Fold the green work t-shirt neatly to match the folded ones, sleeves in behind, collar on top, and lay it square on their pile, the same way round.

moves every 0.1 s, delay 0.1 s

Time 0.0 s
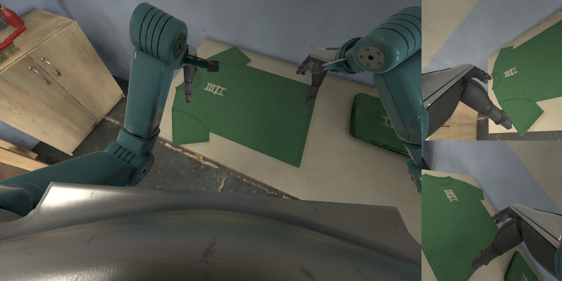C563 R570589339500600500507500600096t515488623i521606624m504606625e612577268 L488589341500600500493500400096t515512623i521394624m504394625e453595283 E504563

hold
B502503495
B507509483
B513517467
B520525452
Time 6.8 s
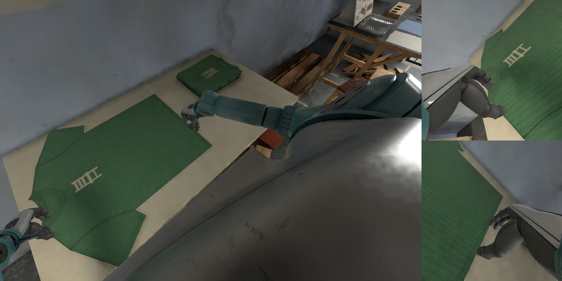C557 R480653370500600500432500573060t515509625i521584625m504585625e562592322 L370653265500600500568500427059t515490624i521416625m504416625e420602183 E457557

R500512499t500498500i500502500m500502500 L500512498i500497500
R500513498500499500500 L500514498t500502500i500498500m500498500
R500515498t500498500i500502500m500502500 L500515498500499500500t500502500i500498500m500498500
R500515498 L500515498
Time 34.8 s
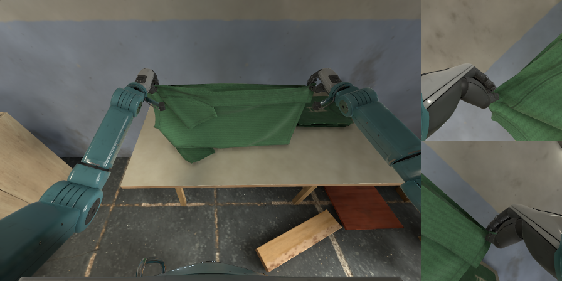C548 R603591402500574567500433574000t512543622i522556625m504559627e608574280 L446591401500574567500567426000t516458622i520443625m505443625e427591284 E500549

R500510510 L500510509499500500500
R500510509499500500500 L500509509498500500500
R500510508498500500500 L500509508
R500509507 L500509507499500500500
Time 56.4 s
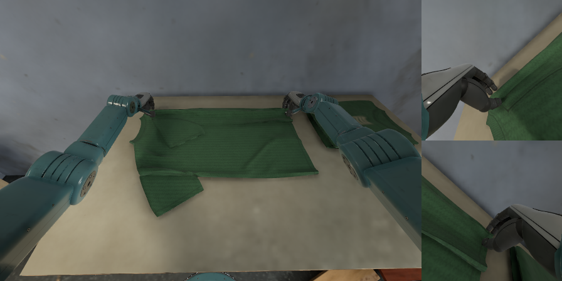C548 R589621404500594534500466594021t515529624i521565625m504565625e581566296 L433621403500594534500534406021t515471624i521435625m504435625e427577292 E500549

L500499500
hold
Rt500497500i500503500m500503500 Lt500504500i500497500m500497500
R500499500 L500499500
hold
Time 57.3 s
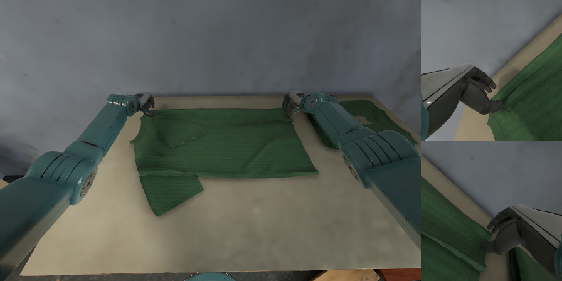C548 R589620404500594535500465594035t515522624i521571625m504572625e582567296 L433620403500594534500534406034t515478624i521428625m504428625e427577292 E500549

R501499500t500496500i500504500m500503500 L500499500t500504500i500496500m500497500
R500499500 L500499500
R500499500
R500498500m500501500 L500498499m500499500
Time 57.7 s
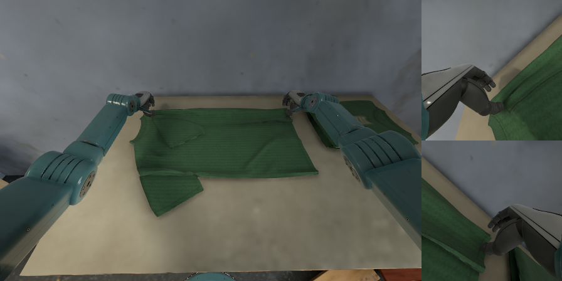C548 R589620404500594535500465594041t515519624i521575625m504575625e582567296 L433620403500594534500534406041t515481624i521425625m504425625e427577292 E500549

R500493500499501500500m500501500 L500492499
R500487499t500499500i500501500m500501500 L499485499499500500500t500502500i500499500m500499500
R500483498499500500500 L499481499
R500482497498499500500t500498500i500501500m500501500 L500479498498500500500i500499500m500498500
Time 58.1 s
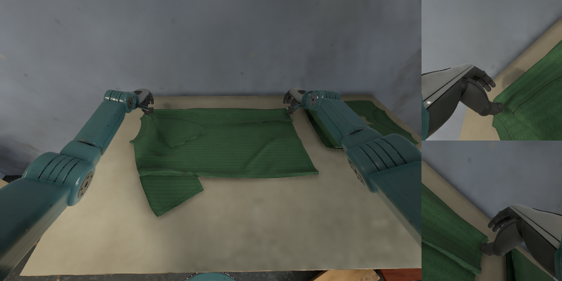C548 R589615404500594533500467594043t515518624i521576625m504576625e586568294 L433615402500594533500533406043t515483624i521424625m504424625e425577291 E500549

R500482497m500501500 L501481496
R500482496498500500500i500501500m500501500 L500481495498500500500t500501500i500499500
R500484494497500500500m500501500e513498496 L500484492497500500500
R501485492497500500500t500499500i500501500m500501500e514498495 L501484489496500500500t500501500i500499500
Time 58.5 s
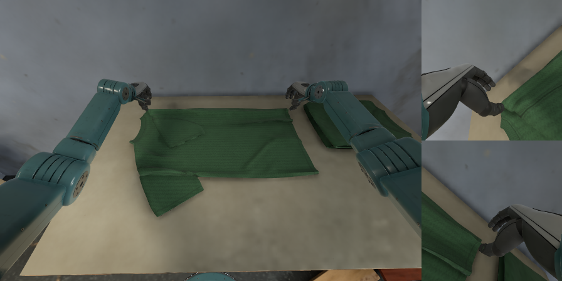C548 R589609402500595531500469595045t515517624i521577625m504577625e589568293 L433607400500595530500530405045t515483624i521423625m504422625e424576291 E500549

R501486488497500500500e516500492 L502486483495500500500
R501486483496500500500i500501500m500501500 L502485477495500500500t500501500i500499500m500499500
R502486478495500500500 L502486471495500500500
R502486474495500500500t501499500i500501500m500501500 L502487468495500500500t500502500i500499500
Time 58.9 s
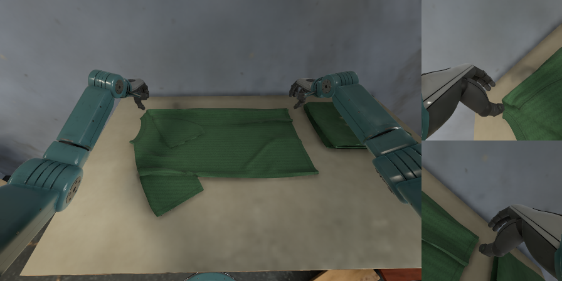C548 R590602395500597525500475597047t515516624i522578625m504578625e598568288 L434601390500597523500523403047t515484624i521422625m504422625e418580287 E500549

R502488471495500500500 L503489466494500500500
R502490468495500500500t500499500i500501500m500501500 L504491465494500500500i500499500m500499500e485508487
R502492468494500501500t500499500 L504494465494500500500e485507487
R502494468494500501500 L504497466495500500500
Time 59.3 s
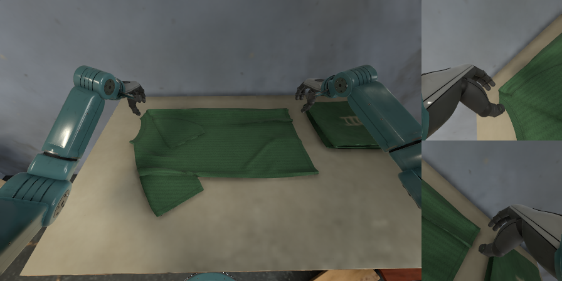C548 R591597381500598518500482598049t515515624i522579625m504579625e608570280 L435597375500599516500516401049t515486624i521421625m504421625e412583282 E500549

R501497470495500500500 L505499467495500499500
R500499471496500500500 L506500468496500499500
R500500472496500500500 L506501469496500500500
R500500473496499500500 L506501470497500500500
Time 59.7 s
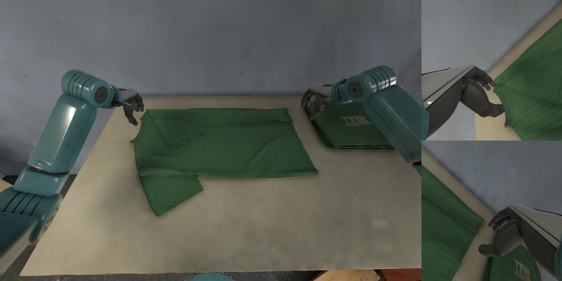C548 R591596368501599512501488599049t515515624i522579625m504579625e615570272 L438596361500599511500511401050t515486624i521421625m504421625e409587276 E500549

R500501473496499501500 L506501470497500500500
R500502473497500501500 L507502470497500500500
R500502474497500500500 L508502471497500500500
R500503475497500500500 L508502473497500500500
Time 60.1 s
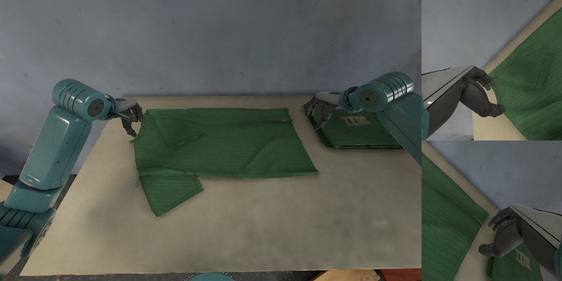C548 R591597357500600508500492600049t515515624i522579625m504579625e620570265 L440597348500600507500507400050t515486624i521421625m504421625e406591270 E500549

R500503476497500500500 L507503474497500500500
R500504477497500500500 L507504475497500500500
R500504479497500500500 L507504477497500500500
R500505480497500500500 L507505478497500500500
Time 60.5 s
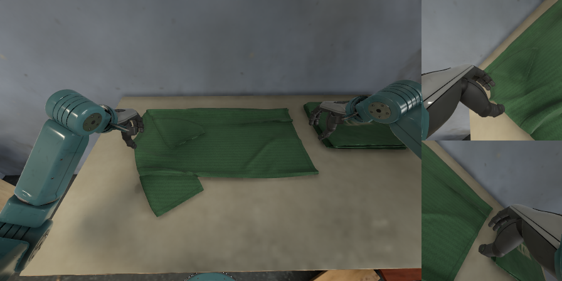C548 R591599347500600504500496600049t515515624i522579625m504579625e625569258 L443598337500600503500503400050t515486624i521421625m504421625e406593266 E500549

R500505482 L507505479497500500500
R500505483498500500500 L507505481
R500505484498500500500 L506505484498500500500
R500505487498500500500 L505504487
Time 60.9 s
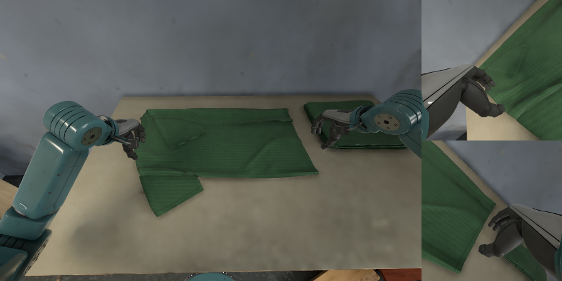C548 R591601339500600501500499600049t515515624i522579625m504579625e628567253 L446601329500600501501501400050t515486624i521421625m504421625e406596262 E500549

R500503493 L503503492
L501501497
hold
hold
hold
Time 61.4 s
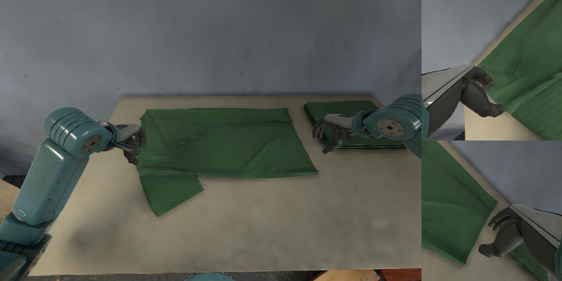C548 R591601337500600500500500600049t515515624i522579625m504579625e629566252 L447601327500600500501500400050t515486624i521421625m504421625e406596261 E500549

B495497500
B485490500
B474483500
B469481500
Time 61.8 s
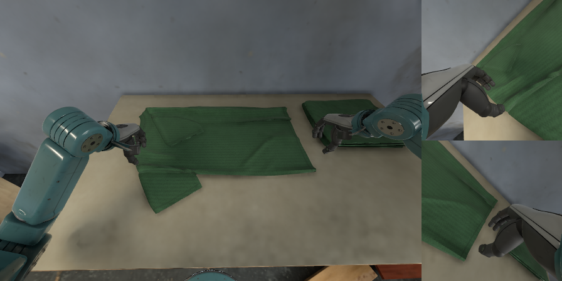C549 R591601337500600500500500600049t515515624i522579625m504579625e629566251 L447601327500600500501500400050t515486624i521421625m504421625e406596261 E500549

B474484500
B487492500
hold
hold
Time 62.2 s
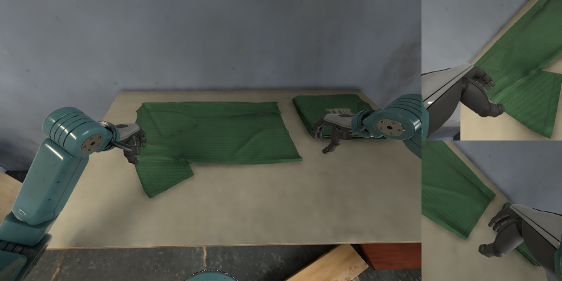C548 R591602337500600500500500600049t515515624i522579625m504579625e628566252 L447601327500600500501500400050t515486624i521421625m504421625e406596261 E500549

hold
hold
hold
hold
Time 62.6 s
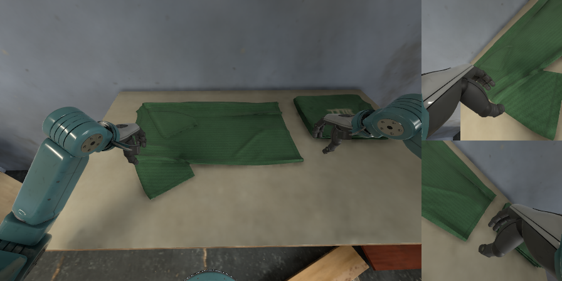C548 R591601337500600500500500600049t515515624i522579625m504579625e628566252 L447601327500600500501500400050t515486624i521421625m504421625e406596261 E500549

R497502501t500501500i500499500m500499500 L503501495t500499500i500501500m500501500
R493503501t500502500i500498500m500498500 L506502489t500498500i500502500m500502500
R491505501501500500500t500504500m500499500 L508503485501500500500t501495500
R490507501t500502500m500498500 L509505483t500498500m500502500
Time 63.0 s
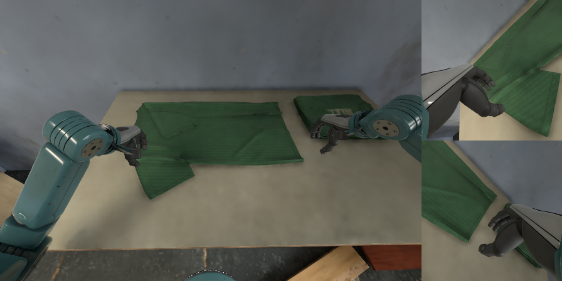C548 R589603338500600501500499600046t515517624i522577625m504578625e627568253 L449602323500600501501501400046t515484624i521423625m504422625e406598259 E500549

R489509501t500504500i499498500 L510507482t500496500i500502500
R489509502501500500500t501511498i499493499m500496499 L510508482t501490499i499507499m500504499
R490510502t500503500i500496500m500496500 L509510482501500500500t500498500i500503500m500503500
R491511502501500500500t500506499i500496500m500497500 L508512483t500494500i500504500m500503500
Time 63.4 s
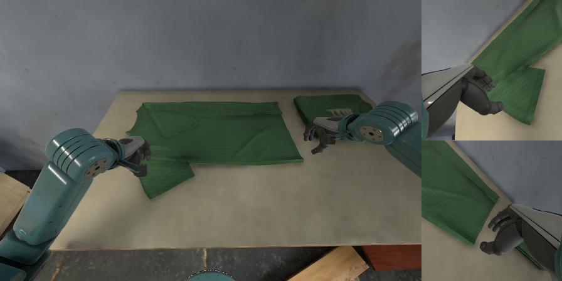C548 R584607339500600502500498600034t516524623i521572625m504574625e625571254 L453605316500600502501502400035t516477624i521427625m504426625e407600254 E500549

R493511502501500500500t499498501i500500501 L507513485501501500500t499501501i500500501
R493512501t499500500 L506514487t500498500i500501500
R495512501501500500500t500506499i500496499m500497499 L504514489t501491498i500507499m500504499
R496512501t500500501i500498500m500498500 L502514492501500500500t500499500i500501500m501500500
